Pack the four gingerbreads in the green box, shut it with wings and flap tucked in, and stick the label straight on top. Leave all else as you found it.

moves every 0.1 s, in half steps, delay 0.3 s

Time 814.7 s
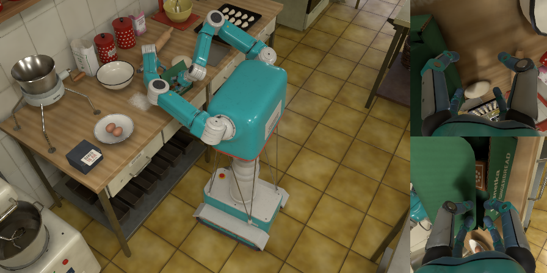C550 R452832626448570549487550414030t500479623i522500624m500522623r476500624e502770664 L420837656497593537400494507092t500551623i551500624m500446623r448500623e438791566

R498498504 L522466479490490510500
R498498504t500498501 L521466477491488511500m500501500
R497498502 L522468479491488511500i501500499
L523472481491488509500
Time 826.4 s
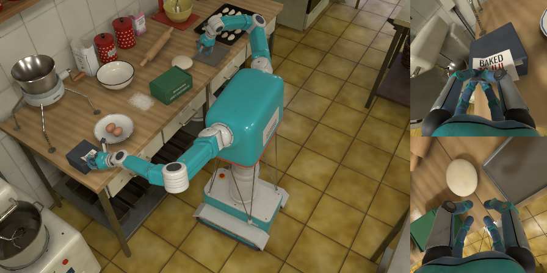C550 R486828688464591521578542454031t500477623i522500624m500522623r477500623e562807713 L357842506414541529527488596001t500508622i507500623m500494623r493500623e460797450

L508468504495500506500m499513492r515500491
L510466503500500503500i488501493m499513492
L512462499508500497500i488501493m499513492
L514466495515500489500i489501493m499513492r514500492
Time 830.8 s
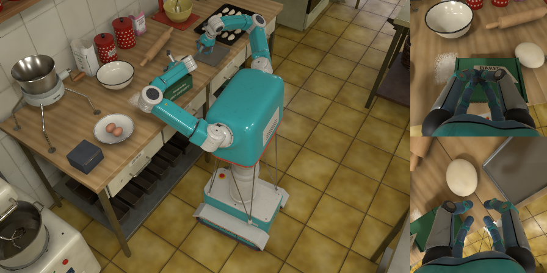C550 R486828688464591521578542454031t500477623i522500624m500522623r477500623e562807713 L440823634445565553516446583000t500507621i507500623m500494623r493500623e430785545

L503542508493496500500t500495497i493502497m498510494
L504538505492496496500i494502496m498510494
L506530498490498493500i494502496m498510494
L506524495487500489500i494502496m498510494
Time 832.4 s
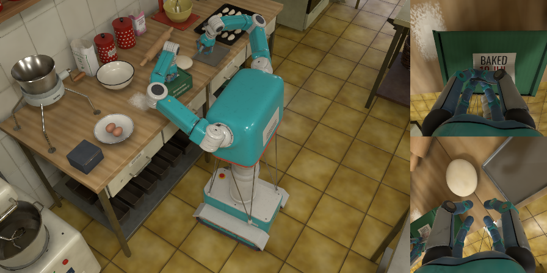C550 R486828688464591521578542454031t500477623i522500624m500522623r477500623e562807713 L440837635492600502499498600001t500507621i507500623m500493623r493500623e438796565

Li494501497m498511493r510500494
Li494501497m498511493
Li494501497m498511493
L499502498i494501497m498511493
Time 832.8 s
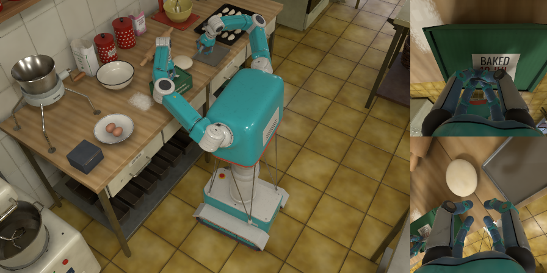C550 R486828688464591521578542454031t500477623i522500624m500522623r477500623e562807713 L440837636503599489499511599001t500507621i507500623m500493623r493500623e442797571

L500504497i494501497m498511493
L502506499i494501497m498511493
L500508500i494501497m498512493r511500494
L500508500t500494497i493501497m498513492r512500493
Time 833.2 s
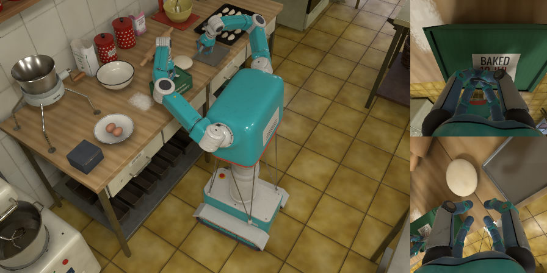C550 R486828688463591521578542454031t500477623i522500624m500522623r477500623e562807713 L440838636503599489499511599001t500507621i507500623m500493623r493500623e442797570

L500496500t500493496i491501496m498515490r514500491
Li491501497m498516490
Li492501496m498515490
Li492501497m498515491
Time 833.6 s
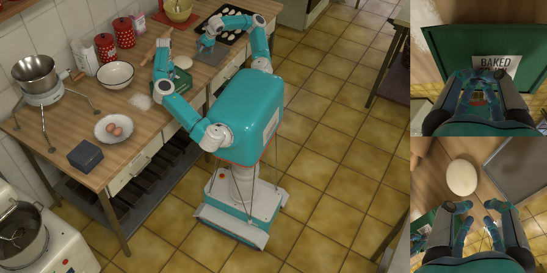C550 R486828687463591521578542454031t500477623i522500624m500522623r477500623e562807713 L440839636503599489499511599001t500507621i507500622m500493623r493500623e442798570

Li492501496m498515490
Li492501496m498515490
L502500499i492501496m498515490
L502506499i492501496m497515490
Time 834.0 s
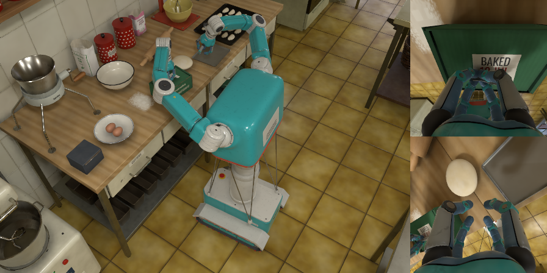C550 R486828688464591521578542454031t500477623i522500624m500522623r477500623e562807713 L440838636503599489499511599000t500507621i507500623m500493623r493500623e442797570

L502510499i492501496m497515490
Li492501496m497515490
Li492501497m497515490
Li492501497m497515490r514500491
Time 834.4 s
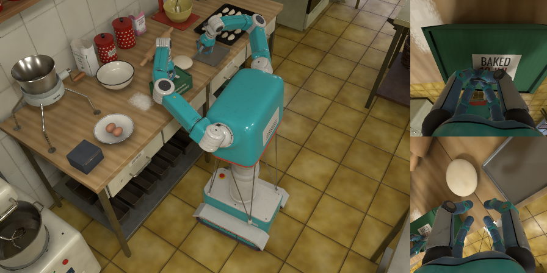C550 R486828688463591521578542454031t500477623i522500624m500522623r477500623e562807713 L440838636503599489499511599000t500507621i507500622m500493623r493500623e442797570

Li492501497m497515490
Lt500496497i495501498m498510494r509500495
L503504498t500499499i499500499m500502499r502500499
Lt500501500i501500500m500499500r499500500
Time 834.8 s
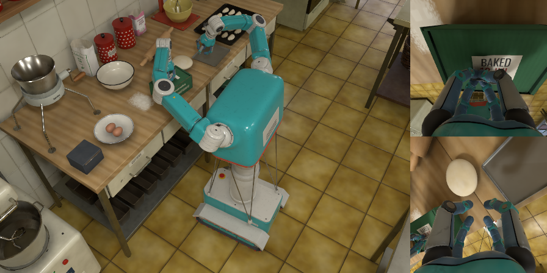C550 R486828688463591521578542454031t500477623i522500624m500522623r477500623e562807713 L440839636502599489498511599000t500507621i507500622m500493623r493500623e441798570

L505504496t500503500i503500500m500497500r497500500
Lt500504500i504500500m500496500r496500500
L505504496t500508501i508500501m500491500r491500500
L506502495t500519502i519500501m500480500r480500500
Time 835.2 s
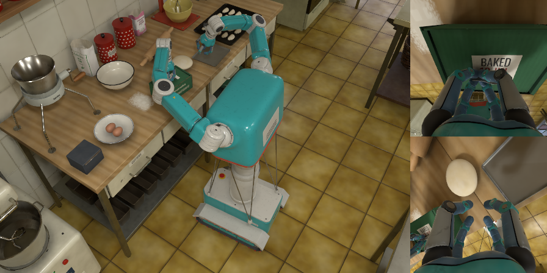C550 R486828688463591521578542454031t500477623i522500624m500522623r477500623e562807713 L440839636502599490498511599001t500508621i507500622m500493623r493500623e441798570

Lt500529502i531500501m500468499r469500500
L502500493t500539502i542500500m500458497r460500498
Lt500543500i541500499m500460495
Lt500537500i536500498m500465494r489500500
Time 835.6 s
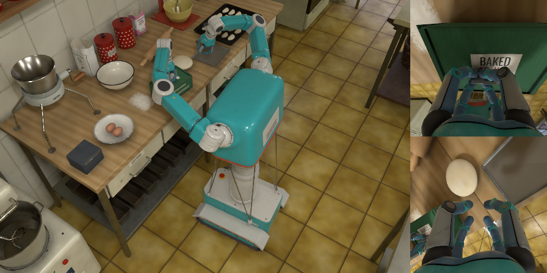C550 R486828688463591521578542454031t500477623i522500624m500522623r477500623e562808713 L441839635503599489499511599010t500512619i512500620m500488622r487500621e441798569

Lt500529500i528500499m500472495r503500502
Lt500504503i502500502m500491500
Lt500492503i486500503m500513504r506500501
Lt500486503i476500503m500525504r509500500
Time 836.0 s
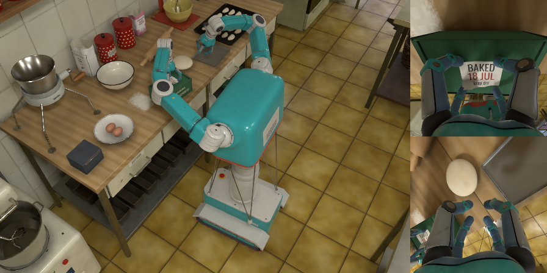C550 R486828687463591521578542454031t500477623i522500624m500522623r477500623e562807713 L441838635502600491499509600088t500550619i554500619m500449619r451500621e440797568

Lt500484501i477500500m500526501r512500498
Li484500500r510500499
Lt500485500m500510499r507500499
Lt500496501i506500501m500492502r492500501
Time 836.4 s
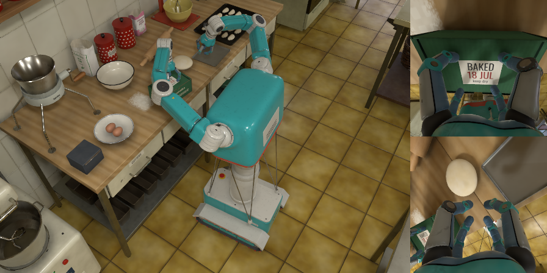C550 R486828688463591521578542454031t500477623i522500624m500522623r477500623e562807713 L441838635502600492499508600084t500550621i547500622m500453621r459500623e440797568

L502496499500500500500t500495501i498500501m500501502r502500501
L500494497497500500500t500488501i497500501m500502502r503500501
L502492496494500499500i490500501m500508501r510500501
L505492496498500501500t500488500i496500500m500505500r504500500
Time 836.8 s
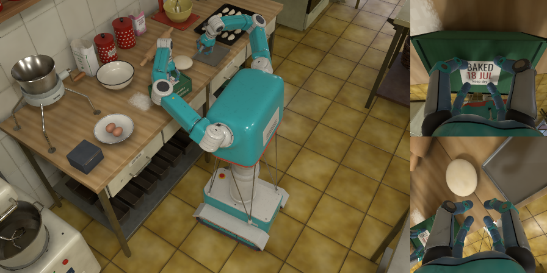C550 R486828688463591521578542454031t500477623i522500624m500522623r477500623e562807713 L441838635502600492499508600061t500543622i533500622m500468621r467500622e440797568

L505494496504500502500t500495500i495500500m500505500r505500500
L503496498506500501500i499500500m500501500r501500500
L504496499507500502500t500497499i493500498m500507498r507500498
L504498499507500502500t500498500i499500500m500501500r501500500
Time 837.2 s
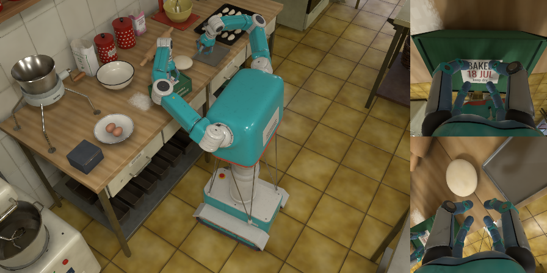C550 R486828688463591521578542454031t500477623i522500624m500522623r477500623e562807713 L442837635502600492499508600044t500529623i529500623m500471623r471500623e440796568

L504500499507500502500t500497499i497500499m500504499r503500499
L502506499506500501500t500500501i501500501m500498501r499500501
L502512499r499500501
L502518499
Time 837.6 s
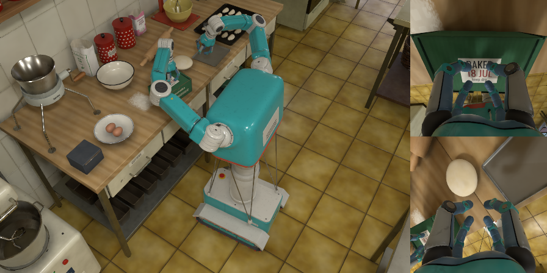C550 R486828688463591521578542454031t500477623i522500624m500522623r477500623e562807713 L442837635501600497499503600037t500526623i525500622m500475623r475500622e438796565

L502520499500500500500t500501500m500499500
L502520499500500500500
L502520499500500503500
L502518499500500503500
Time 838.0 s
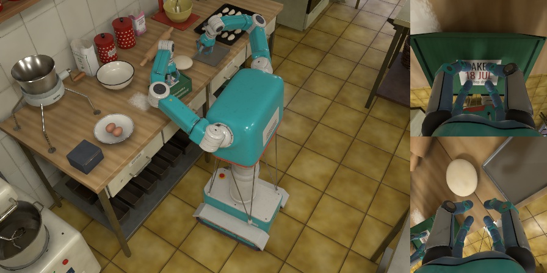C550 R486828688463591521578542454031t500477623i522500624m500522623r477500623e562807713 L442839635500600499498501600038t500525623i526500623m500474623r474500623e437797564

L502514499500500503500
L502500499497500500500t500502501
L500492500498488497500i500500501m500500501
L500488500498458497500
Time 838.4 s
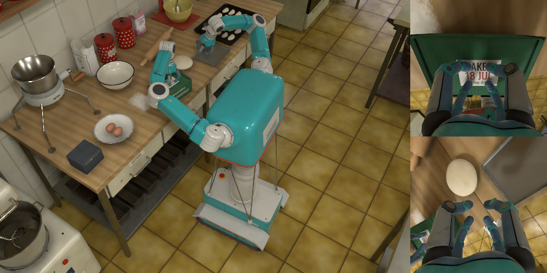C550 R486828687463591521578542454031t500477623i522500624m500522623r477500623e562808713 L442839635498600502498498600038t500525622i526500623m500474623r474500623e436797563

L502490499500430497500
L503494498500414497500t500499500
L500498497500418497500
L500506500500438497500
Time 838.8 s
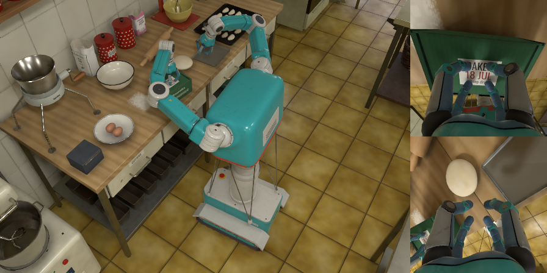C550 R486828688464591521578542454031t500477623i522500624m500522623r477500623e562808713 L442838635499600500484500599040t500527623i526500623m500474623r474500623e437796564

L503512500500462500500
L502516499500484500500
L500520497
L500520497498500501500
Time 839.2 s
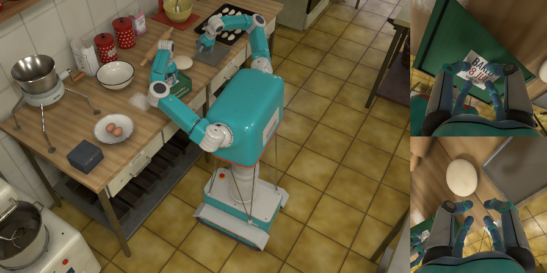C550 R486828688463591521578542454031t500477623i522500624m500522623r477500623e562807713 L442838635501600500431500572038t500526623i526500623m500474624r474500623e437795563

L500520497497500502500
L502520499496500505500t500501501
hold
hold
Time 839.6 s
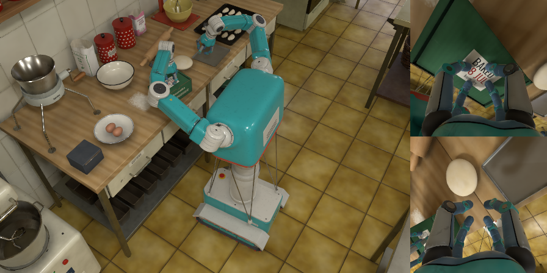C550 R486828687463591521578542454031t500477623i522500624m500522623r477500623e562807713 L442839635499600502428498569038t500526623i526500623m500474623r474500623e436795563

L500486497
L500452493498502497500
L504426475
L508426450
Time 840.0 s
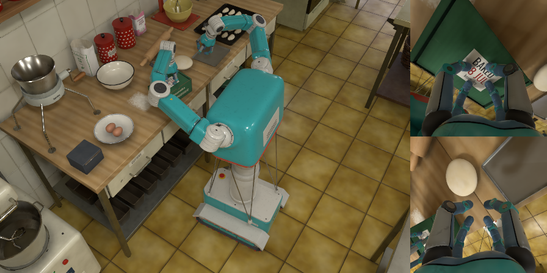C550 R486828687463591521578542454031t500477623i522500624m500522623r477500623e562808713 L442839635497600501428497569038t500526623i526500623m500474623r474500623e437795563

L507442425499500498500
L507456408
L507464398500500500500e467470408
L511464396e478462402
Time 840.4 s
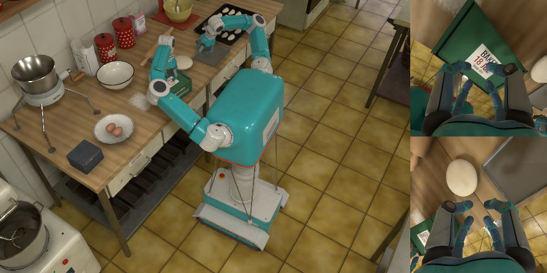C550 R486828688463591521578542454031t500477623i522500624m500522623r477500623e562807713 L443827630498600501428498570039t500527624i526500624m500474624r474500623e437788559

L510464399e486468406
L508466405
L505478442
L503492480
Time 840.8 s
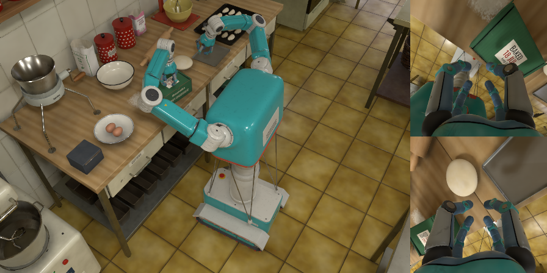C550 R486828688463591521578542454031t500477623i522500624m500522623r477500623e562808713 L445817606498600501428498569039t500527624i526500624m500474624r474500623e429780535

hold
hold
hold
hold
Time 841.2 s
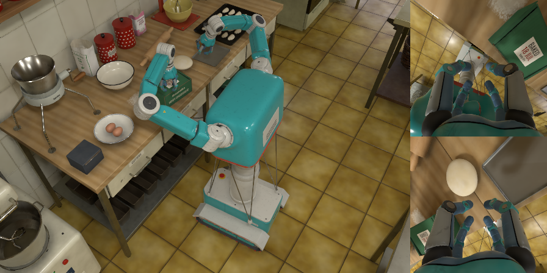C550 R486828688463591521578542454031t500477623i522500624m500522623r477500623e562808713 L445814596499600501428499570039t500527624i526500624m500474624r474500623e429779528

hold
hold
hold
hold
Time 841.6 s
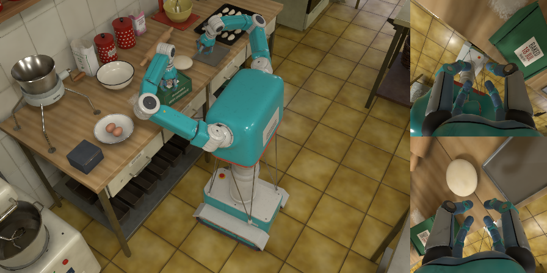C550 R486828688463591521578542454031t500477623i522500624m500522623r477500623e562808713 L445814596499600500428499570039t500527624i526500624m500474624r474500623e429779528

hold
hold
hold
hold
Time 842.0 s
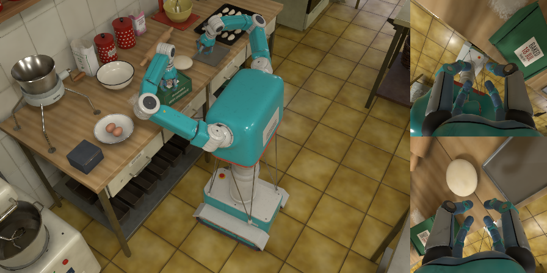C550 R486828688463591521578542454031t500477623i522500624m500522623r477500623e562808713 L445814596499600500428499570039t500527624i526500624m500474624r474500623e429779528

hold
hold
hold
hold
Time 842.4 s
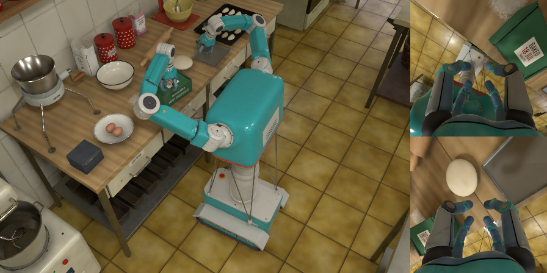C550 R486828688463591521578542454031t500477623i522500624m500522623r477500623e562808713 L445814596499600500428499570039t500527624i526500624m500474624r474500623e429779528

done
